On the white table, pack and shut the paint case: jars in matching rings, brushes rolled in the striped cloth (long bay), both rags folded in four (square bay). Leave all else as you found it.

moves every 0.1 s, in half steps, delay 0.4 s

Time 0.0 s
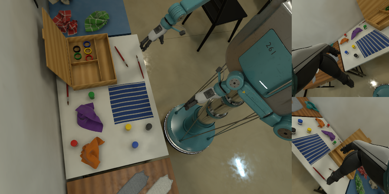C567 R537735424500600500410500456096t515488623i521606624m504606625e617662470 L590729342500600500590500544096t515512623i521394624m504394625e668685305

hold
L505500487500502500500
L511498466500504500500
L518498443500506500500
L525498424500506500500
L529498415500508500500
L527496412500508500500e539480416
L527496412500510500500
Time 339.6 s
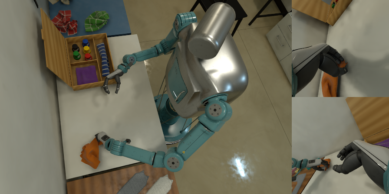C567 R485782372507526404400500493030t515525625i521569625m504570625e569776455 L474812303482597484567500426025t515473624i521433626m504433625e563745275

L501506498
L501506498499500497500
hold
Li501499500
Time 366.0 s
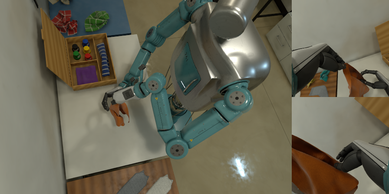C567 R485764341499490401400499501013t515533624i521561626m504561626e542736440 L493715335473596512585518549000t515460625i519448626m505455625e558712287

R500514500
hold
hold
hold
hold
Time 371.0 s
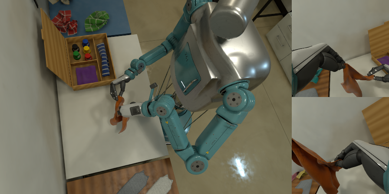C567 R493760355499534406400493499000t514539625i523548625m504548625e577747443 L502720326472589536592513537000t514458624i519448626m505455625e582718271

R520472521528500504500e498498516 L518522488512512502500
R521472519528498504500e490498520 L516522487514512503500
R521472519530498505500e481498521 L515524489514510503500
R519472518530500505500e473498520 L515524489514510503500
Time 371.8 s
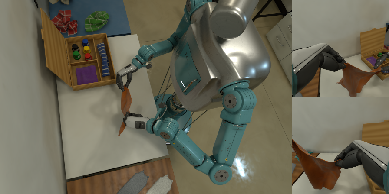C567 R501750365495570429401488495000t514540625i523548625m504548625e578747448 L509729321476579556596512524000t516458625i523449626m505456624e604715262

R521468512528500504500e452492492 L515528495512510502500
R522470510528500504500e452492486 L515526495514510503500
R519474507525498503500e452490486 L512522496512510502500
R512482507518498503500e459488491 L508516497507506503500
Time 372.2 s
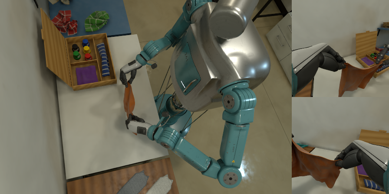C567 R505744369493583444401487492000t514540625i523548625m504548625e568746450 L512734320479573565598513517000t515458625i523449626m505456624e611711259

R507492505511500500500e476492495 L503510499
R502496501504500500500
R500498500
hold
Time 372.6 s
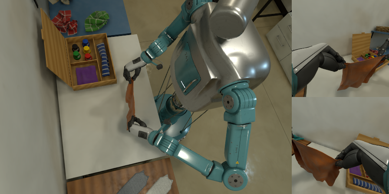C567 R509739371491591459402485489000t514540625i523548625m504548625e559744448 L515738320482567572598514512000t515458625i523449626m505456624e614708258

hold
hold
hold
hold
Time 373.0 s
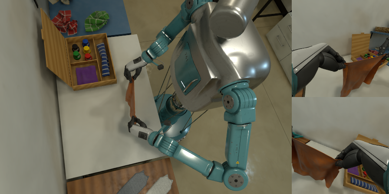C567 R509739372491592461402486489000t514540625i523548625m504548625e558743448 L515739320482567572598514512000t515458625i523449626m505456624e614708258

hold
hold
hold
hold
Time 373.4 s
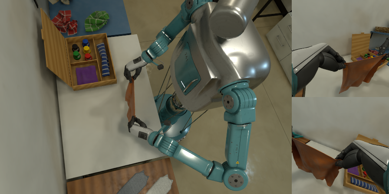C567 R509739372491592461402486489000t514540625i523548625m504548625e558743448 L515739320482567572598514512000t515458625i523449626m505456624e614708258

hold
hold
hold
hold
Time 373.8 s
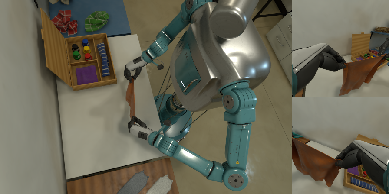C567 R509739372491592461402486489000t514540625i523548625m504548625e558743448 L515739320482567572598514512000t515458625i523449626m505456624e614708258

hold
hold
hold
hold
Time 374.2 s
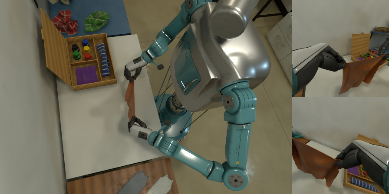C567 R509739372491592461402486489000t514540625i523548625m504548625e558743448 L515739320482567572598514512000t515458625i523449626m505456624e614708258

hold
hold
hold
hold
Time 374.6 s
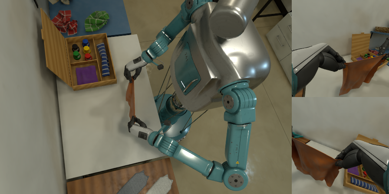C567 R509739372491592461402486489000t514540625i523548625m504548625e558743448 L515739320482567572598514512000t515458625i523449626m505456624e614708258

hold
hold
hold
hold
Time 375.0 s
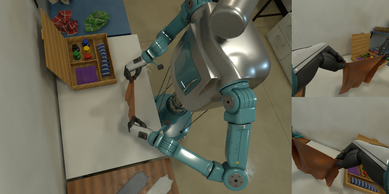C567 R509739372491592461402486489000t514540625i523548625m504548625e558743448 L515739320482567572598514512000t515458625i523449626m505456624e614708258

hold
hold
hold
hold
